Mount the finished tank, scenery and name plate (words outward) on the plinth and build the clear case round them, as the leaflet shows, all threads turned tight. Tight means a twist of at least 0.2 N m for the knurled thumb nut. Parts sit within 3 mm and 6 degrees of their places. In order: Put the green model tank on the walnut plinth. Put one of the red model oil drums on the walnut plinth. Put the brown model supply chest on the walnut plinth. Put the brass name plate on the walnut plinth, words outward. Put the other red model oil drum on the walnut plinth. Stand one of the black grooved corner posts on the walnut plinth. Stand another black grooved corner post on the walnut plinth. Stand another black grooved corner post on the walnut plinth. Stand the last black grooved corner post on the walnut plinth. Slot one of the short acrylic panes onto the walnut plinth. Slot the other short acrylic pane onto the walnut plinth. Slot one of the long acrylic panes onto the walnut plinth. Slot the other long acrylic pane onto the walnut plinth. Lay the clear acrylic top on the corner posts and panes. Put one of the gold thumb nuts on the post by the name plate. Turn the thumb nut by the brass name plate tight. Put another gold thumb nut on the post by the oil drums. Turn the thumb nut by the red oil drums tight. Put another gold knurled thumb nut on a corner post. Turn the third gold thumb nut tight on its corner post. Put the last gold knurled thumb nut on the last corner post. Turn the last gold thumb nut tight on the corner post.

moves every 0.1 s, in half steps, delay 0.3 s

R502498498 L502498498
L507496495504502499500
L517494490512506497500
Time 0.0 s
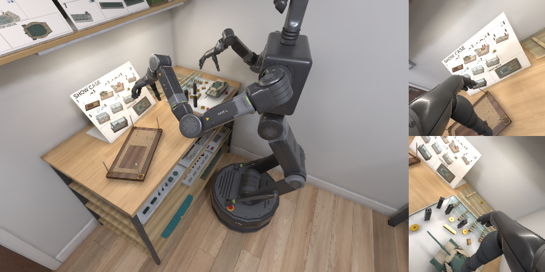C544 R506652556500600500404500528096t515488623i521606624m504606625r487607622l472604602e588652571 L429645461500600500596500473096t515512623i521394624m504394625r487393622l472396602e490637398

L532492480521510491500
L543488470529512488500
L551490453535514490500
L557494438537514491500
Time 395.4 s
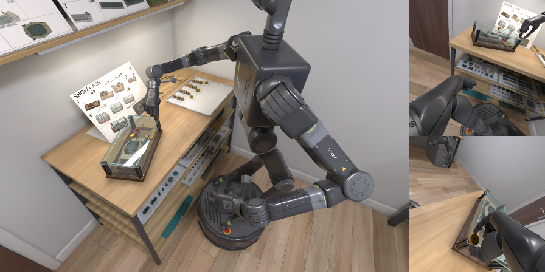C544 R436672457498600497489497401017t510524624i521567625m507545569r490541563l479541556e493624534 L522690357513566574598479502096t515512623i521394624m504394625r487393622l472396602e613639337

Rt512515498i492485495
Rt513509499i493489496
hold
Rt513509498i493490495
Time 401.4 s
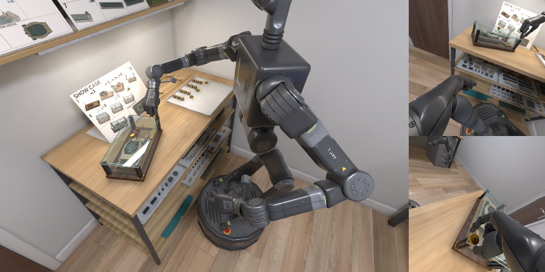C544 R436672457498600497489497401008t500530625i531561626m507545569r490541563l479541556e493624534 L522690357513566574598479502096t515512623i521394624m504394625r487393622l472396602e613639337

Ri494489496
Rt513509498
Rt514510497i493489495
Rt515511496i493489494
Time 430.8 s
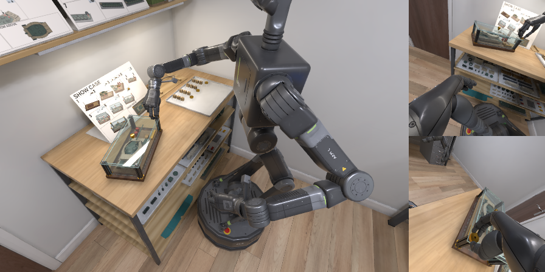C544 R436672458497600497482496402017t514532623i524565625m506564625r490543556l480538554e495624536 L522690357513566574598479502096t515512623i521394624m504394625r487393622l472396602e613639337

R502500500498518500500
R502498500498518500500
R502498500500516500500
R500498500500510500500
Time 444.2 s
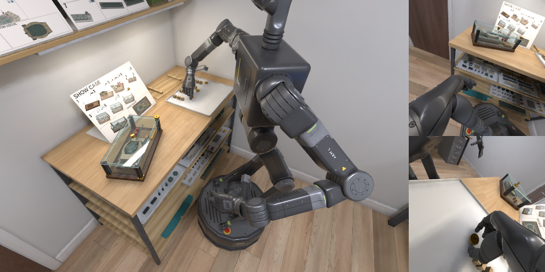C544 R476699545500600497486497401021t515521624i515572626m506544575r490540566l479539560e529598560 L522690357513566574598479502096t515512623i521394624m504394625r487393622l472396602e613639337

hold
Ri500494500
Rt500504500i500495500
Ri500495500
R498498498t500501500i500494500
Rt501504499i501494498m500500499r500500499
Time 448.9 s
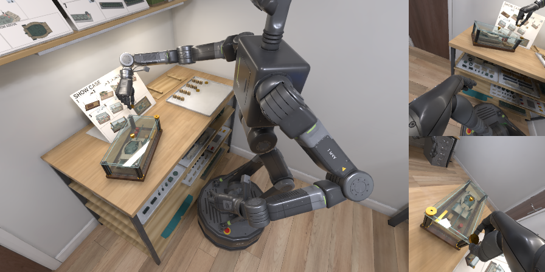C544 R401662463499600496492496400011t515527624i515563625m507545563r490543555l478542550e473615513 L521690357513566574598479502096t515512623i521394624m504394625r487393622l472396602e613639337

hold
hold
hold
hold
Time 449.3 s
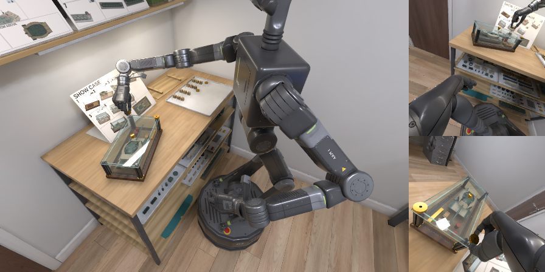C544 R399668460498600496492496400011t515527624i515563625m507545563r490543555l478542550e471616507 L521690357513566574598479502096t515512623i521394624m504394625r487393622l472396602e613639337

hold
R501500504
hold
hold
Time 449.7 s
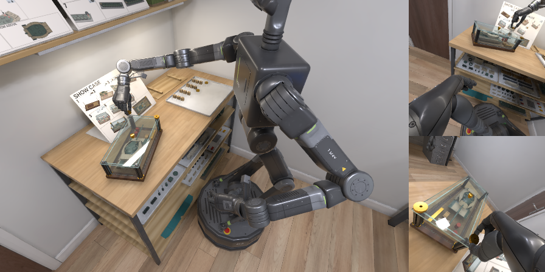C544 R399668460498600496492496400011t515527624i515563625m507545563r490543555l478542550e471616508 L521690357513566574598479502096t515512623i521394624m504394625r487393622l472396602e613639337

hold
R500500500
R502502500
R502506500
R502508502
R500508502
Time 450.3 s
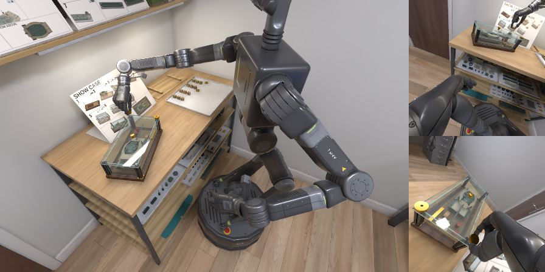C544 R399668461498600496492496400011t515527624i515563625m507545563r490543555l478542550e471617508 L521690357513566574598479502096t515512623i521394624m504394625r487393622l472396602e613639337

R500508500
R500506500
R500506500
R500506502
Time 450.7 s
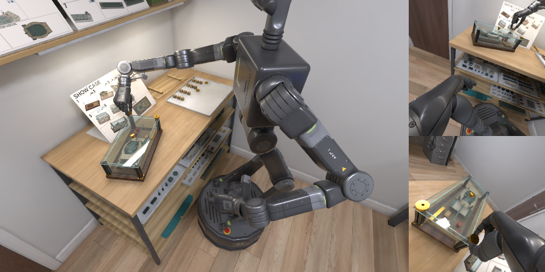C544 R399670461498600496492496400011t515527624i515563625m507545563r490543555l478542550e472617508 L521690357513566574598479502096t515512623i521394624m504394625r487393622l472396602e613639337

R500506500
hold
R500498500
hold
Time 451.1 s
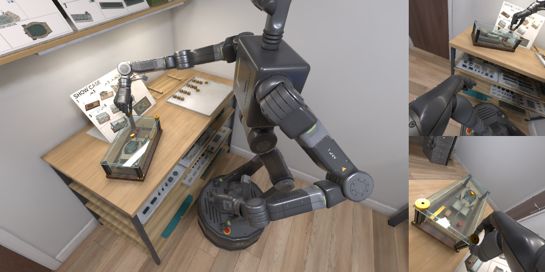C544 R399672461498600496492496400011t515528624i515563625m507545563r490543555l478542550e472618507 L521690357513566574598479502096t515512623i521394624m504394625r487393622l472396602e613639337

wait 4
Rt501515496i502485496
Rt501503499i501497499m500500502r500500501l500500501
Rt500495500i500505500r500499502l500499502
Rt497496500i503504500m500500503r500499503
R500500502t491499500i508502500m500500503l501499502
Rt486504500i513496500r500500502
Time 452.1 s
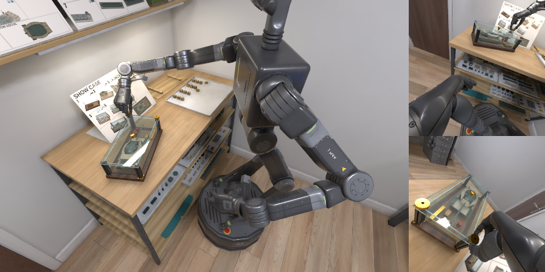C544 R399671461498600496492496400012t515527624i515564625m507545564r490543556l478542551e472618507 L521690357513566574598479502096t515512623i521394624m504394625r487393622l472396602e613639337

Rt486507500i513493500m500500502l501500502
Rt492508500i507492499r500500501
Rt502511500i499490498r500500501
Rt510514498i493486496m500500501
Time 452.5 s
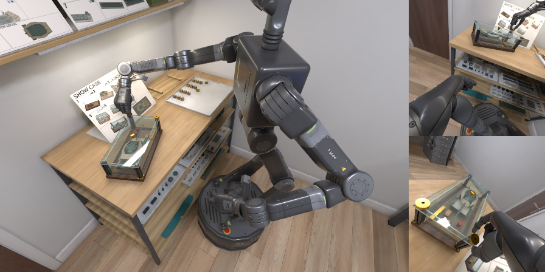C544 R399672461498600496492496400014t504526624i526565625m507545567r490542559l478541553e472618507 L521690357513566574598479502096t515512623i521394624m504394625r487393622l472396602e613639337

R500498500t512514498i492486496r500500501
Rt513508499i494489496
Ri494489496m500500501l500500501
Rt513509498i494489495
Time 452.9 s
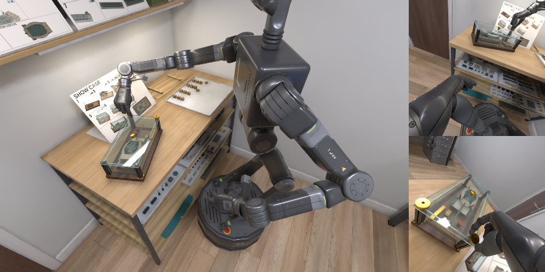C544 R399672461498600496492496400002t501534624i528557625m507545568r490542560l479541554e472618507 L521690357513566574598479502096t515512623i521394624m504394625r487393622l472396602e613639337

Rt513511497i493489495
Rt514512496
Ri494488494
Rt512515495
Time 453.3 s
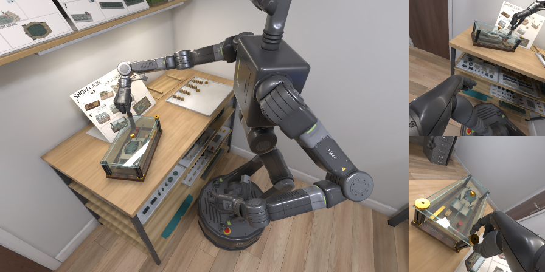C544 R399671461498600496492496400006t505530624i525559626m507545569r490542561l478541555e472618507 L521690357513566574598479502096t515512623i521394624m504394625r487393622l472396602e613639337

Rt511516495i496486494
Rr500499501
Rt502498500i498502500
Rt500495500i500504500
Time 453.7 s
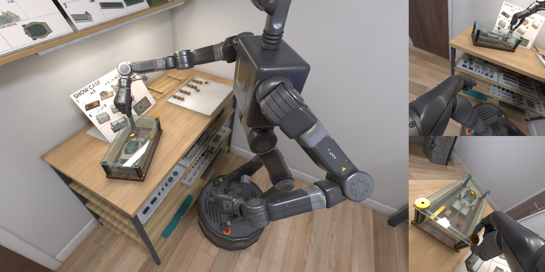C544 R399672461498600496492496400011t512528624i518563625m507545569r490542561l478541555e472618507 L521690357513566574598479502096t515512623i521394624m504394625r487393622l472396602e613639337

Rt498495500i501504500
Rt494498500i506502500
Rt488502500i511498500
Rt486507500i514494500
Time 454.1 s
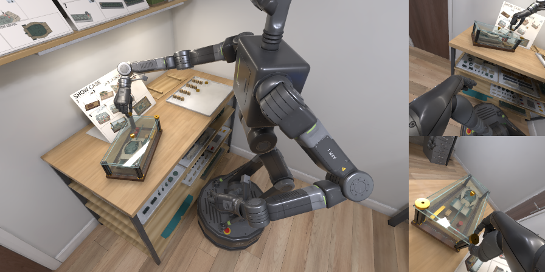C544 R399672461498600496492496400015t515525624i516566625m507545569r490541562l478541555e472618507 L521690357513566574598479502096t515512623i521394624m504394625r487393622l472396602e613639337

Rt490508500i510492500
Rt498510499i502491499
Rt507513499i495487497
Rt511515498i492485495
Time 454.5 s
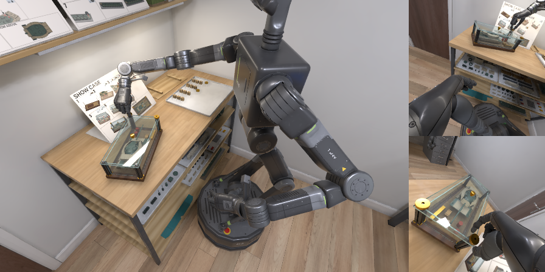C544 R399671461498600496492496400012t501527625i529563625m507545569r490541562l478541555e472618507 L521690357513566574598479502096t515512623i521394624m504394625r487393622l472396602e613639337

Rt513509499i494489496
Ri494489496
Rt513509498i494489495
Rt513510497i493489495
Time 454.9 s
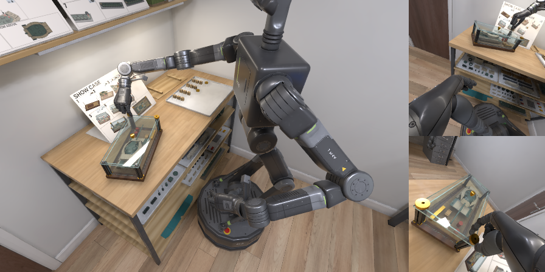C544 R399671461498600496492496400002t501534624i528557625m507545569r490541562l478541555e472618507 L521690357513566574598479502096t515512623i521394624m504394625r487393622l472396602e613639337

Rt514512496i493489494
Ri493488495
Rt513514495
Ri496486495
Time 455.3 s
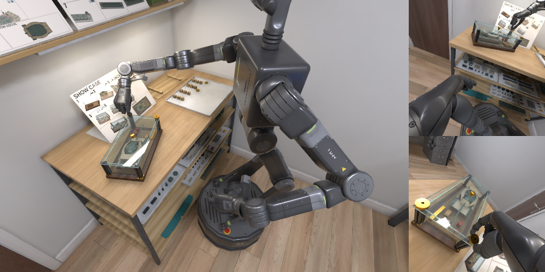C544 R399671461498600496492496400007t505530624i525559626m507545569r490541562l478541555e472618507 L521690357513566574598479502096t515512623i521394624m504394625r487393622l472396602e613639337

Rt510516495
Rt503499500i497501500
Rt501497500i499504500
Rt500496500i500505500
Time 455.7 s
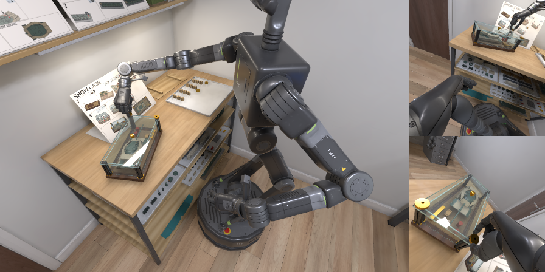C544 R399672461498600496492496400011t513528624i517562626m507545569r490541562l478541555e472618507 L521690357513566574598479502096t515512623i521394624m504394625r487393622l472396602e613639337

Rt496497499i503503499
Rt490500500i509499500
Rt485505500i513495500
Rt487508500i513493500
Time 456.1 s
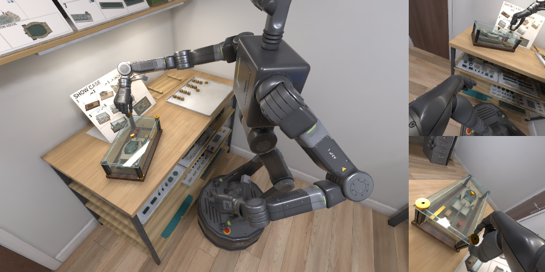C544 R399671461498600496492496400016t515524624i516567626m507545569r490541562l478541555e472618507 L521690357513566574598479502096t515512623i521394624m504394625r487393622l472396602e613639337

Rt495509500i506492499
Rt504512499i497489497
Rt511514498i492485495
R500500500t513510499i493488496
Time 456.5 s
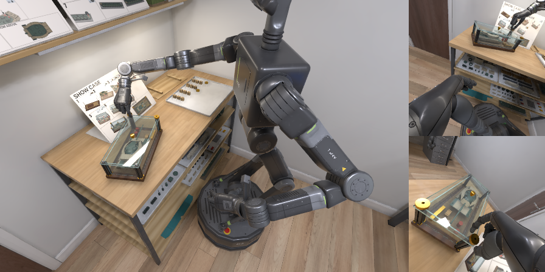C544 R399672461498600496492496400009t499529624i531562626m507545569r490541562l478541555e472618507 L521690357513566574598479502096t515512623i521394624m504394625r487393622l472396602e613639337

Ri494489497
Rt513509499i494489496
Rt513510497i494489495
Rt513511496i493489494
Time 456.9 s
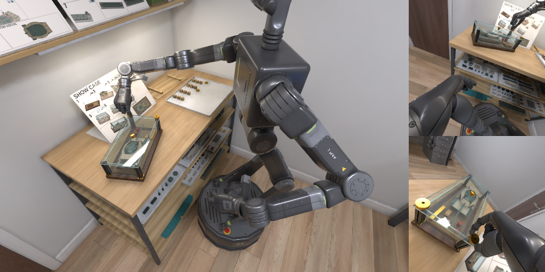C544 R399672461498600496492496400003t502533624i528557625m507545569r490541562l478541555e472618507 L521690357513566574598479502096t515512623i521394624m504394625r487393622l472396602e613639337

Rt513512496i493489494
Rt513514496i494488495
Rt512515495i495487495
Rt511516495
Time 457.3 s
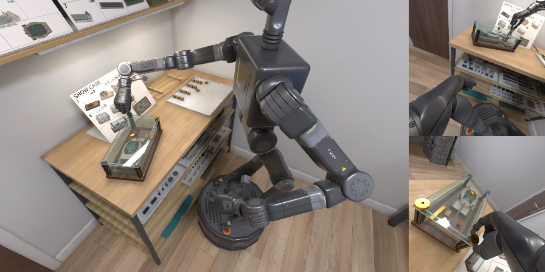C544 R399672461498600496492496400009t507529624i523560625m507545569r490541562l478541555e472618507 L521690357513566574598479502096t515512623i521394624m504394625r487393622l472396602e613639337

Rt504500500i496501500
Rt501498500i499502500
Rt500496500i500504500
Rt498497500i502503500
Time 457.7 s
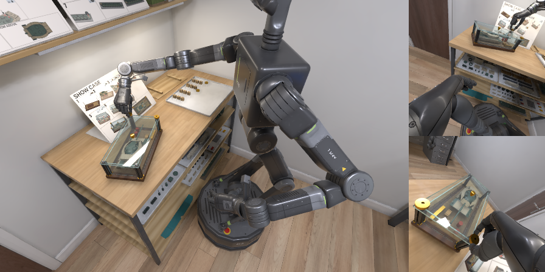C544 R399672461498600496492496400011t515528624i516563625m507545569r490541562l478541555e472618507 L521690357513566574598479502096t515512623i521394624m504394625r487393622l472396602e613639337

Rt493499500i507501500
Rt487503500i512497500
Rt486507500i514493500
Rt491508499i509492499
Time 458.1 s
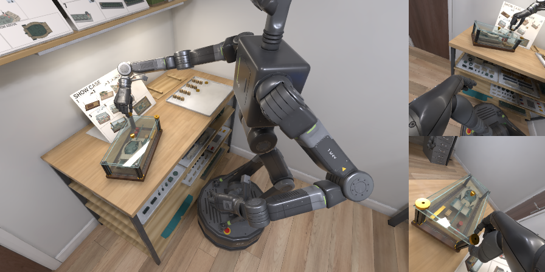C544 R399672461498600496492496400017t514524624i516567625m507545569r490541562l478541555e472618507 L521690357513566574598479502096t515512623i521394624m504394625r487393622l472396602e613639337

Rt500510499i500490498
Rt509513498i494487496
Rt512514498i492486495
Rt513509499i494489496
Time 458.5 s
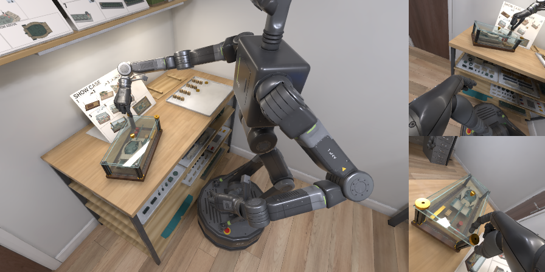C544 R399672461498600496492496400005t500532624i530558625m507545569r490541562l478541555e472618507 L521690357513566574598479502096t515512623i521394624m504394625r487393622l472396602e613639337

Ri494490496
Rt513509498i493490496
Rt513511497i493489495
Rt513512497i493489495
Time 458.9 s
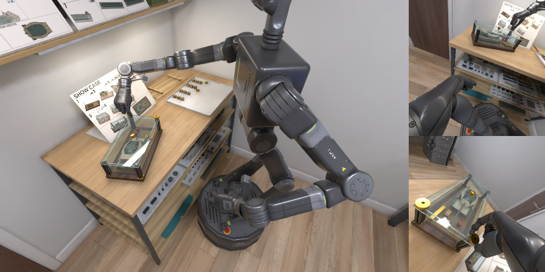C544 R399672461498600496492496400003t502533624i528557625m507545569r490541562l478541555e472618507 L521690357513566574598479502096t515512623i521394624m504394625r487393622l472396602e613639337

Rt513514496
Rt512515495i495487494
Rt511516495
Rt509516495i498485495
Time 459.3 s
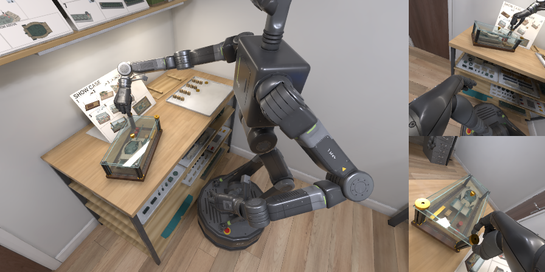C544 R399672461498600496492496400009t508529625i521561626m507545569r490541562l478541555e472618507 L521690357513566574598479502096t515512623i521394624m504394625r487393622l472396602e613639337

Rt502499500i498501500
Rt501496499i499504500
Rt499495500i500504500
Rt495498500i505502500
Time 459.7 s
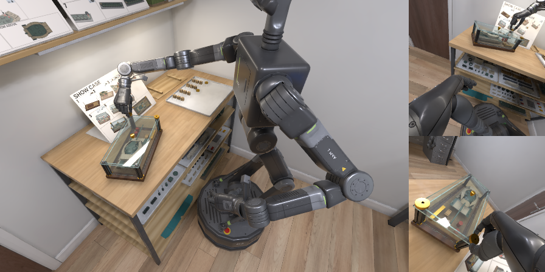C544 R399672461498600496492496400012t515527624i515564625m507545569r490541562l478541555e472618507 L521690357513566574598479502096t515512623i521394624m504394625r487393622l472396602e613639337

Rt489501500i511499500
Rt486506500i514494500
Rt488508500i512493500
Rt496509500i504491499
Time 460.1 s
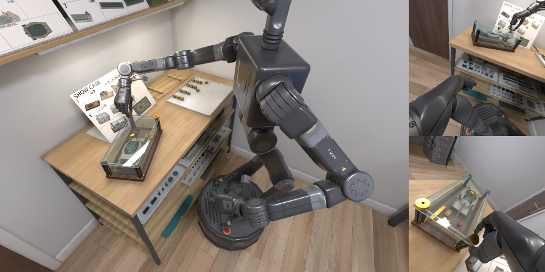C544 R399672461498600496492496400017t512523624i518567625m507545569r490541562l478541555e472618507 L521690357513566574598479502096t515512623i521394624m504394625r487393622l472396602e613639337

Rt506512499i496488497
Rt511515498i491485495
Rt513509499i493489496
Rt513509499
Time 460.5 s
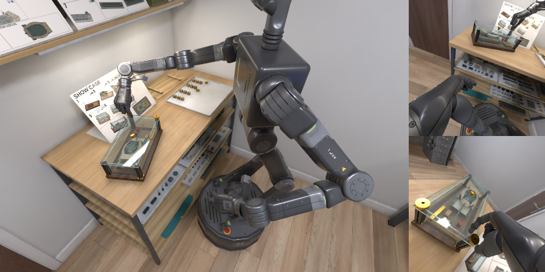C544 R399672461498600496492496400004t499532624i531558625m507545569r490541562l478541555e472618507 L521690357513566574598479502096t515512623i521394624m504394625r487393622l472396602e613639337

Rt513509498i494490496
Rt513510497i493489495
Rt513512497
Rt513513496i494488495
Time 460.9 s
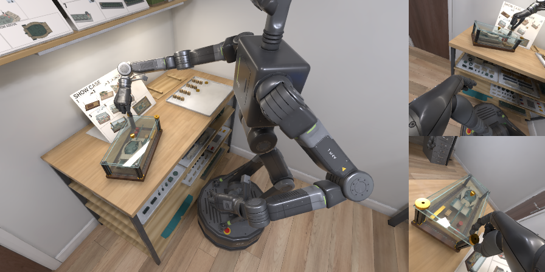C544 R399672461498600496492496400004t503532625i528557625m507545569r490541562l478541555e472618507 L521690357513566574598479502096t515512623i521394624m504394625r487393622l472396602e613639337

Rt512515495i495487494
Rt511516495i495486495
Rt510516495
Rt503500499i497501499
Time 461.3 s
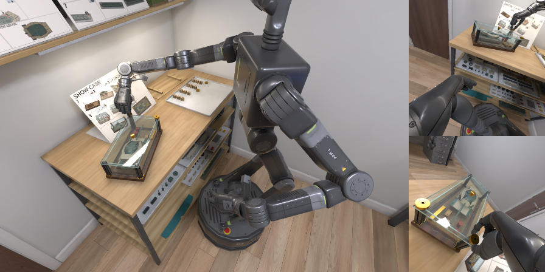C544 R399672461498600496492496400010t510528625i521562626m507545569r490541562l478541555e472618507 L521690357513566574598479502096t515512623i521394624m504394625r487393622l472396602e613639337

Rt501497499i499503499
Rt500496499i500504499
Rt497497500i503503500
Rt491500500i508500500
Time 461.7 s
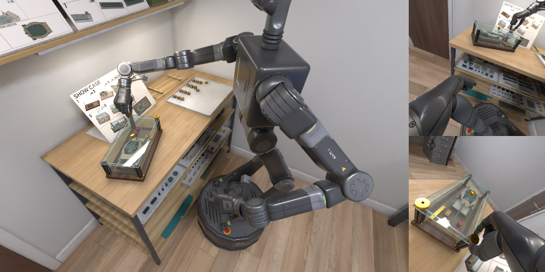C544 R399672461498600496492496400013t515527624i515564625m507545569r490541562l478541555e472618507 L521690357513566574598479502096t515512623i521394624m504394625r487393622l472396602e613639337

Rt486504500i513496500
Rt486507500i513493500
Rt492508500i507492500
Rt502511500i499490499
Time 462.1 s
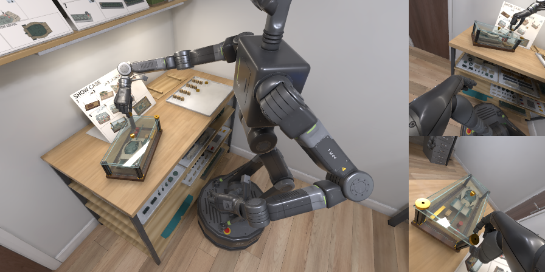C544 R399672461498600496492496400017t509524624i521567625m507545569r490541562l478541555e472618507 L521690357513566574598479502096t515512623i521394624m504394625r487393622l472396602e613639337

Rt510514499i493486496
Rt512514498i492486495
Rt513509499i494489496
Ri494490496
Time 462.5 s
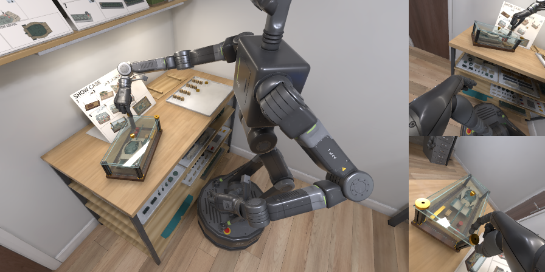C544 R399672461498600496492496400002t500533624i530557625m507545569r490541562l478541555e472618507 L521690357513566574598479502096t515512623i521394624m504394625r487393622l472396602e613639337

Rt514509498i494489495
Rt513510497i493489495
Rt514512496
Ri494488494
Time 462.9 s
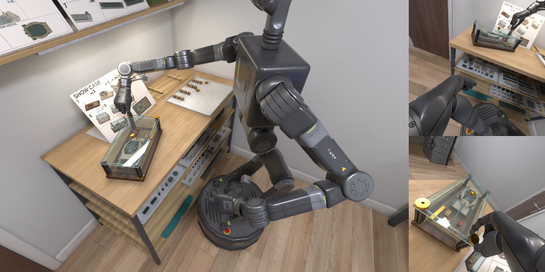C544 R399672461498600496492496400004t503532624i527558625m507545569r490541562l478541555e472618507 L521690357513566574598479502096t515512623i521394624m504394625r487393622l472396602e613639337

Rt513515495i495487494
Ri496486494
Ri498485495
Rt502498500i498502500
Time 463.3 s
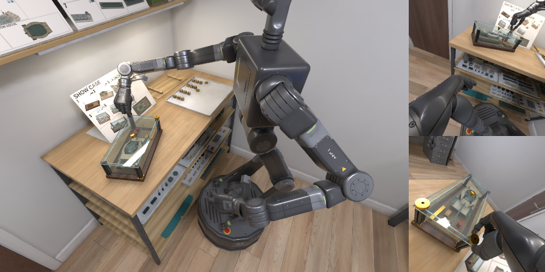C544 R399672461498600496492496400010t510528624i520562625m507545569r490541562l478541555e472618507 L521690357513566574598479502096t515512623i521394624m504394625r487393622l472396602e613639337

Rt501495500i499505500
Rt499496500i501504500
Rt494498500i506502500
Rt488502500i511497500
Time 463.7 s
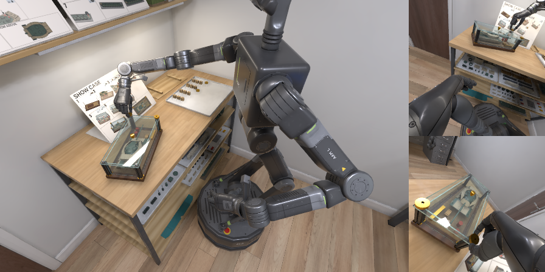C544 R399672461498600496492496400013t515527624i515564625m507545569r490541562l478541555e472618507 L521690357513566574598479502096t515512623i521394624m504394625r487393622l472396602e613639337

Rt485506500i513494500
Rt490508499i510492499
Rt498510500i502491499
Rt507513499i495488497
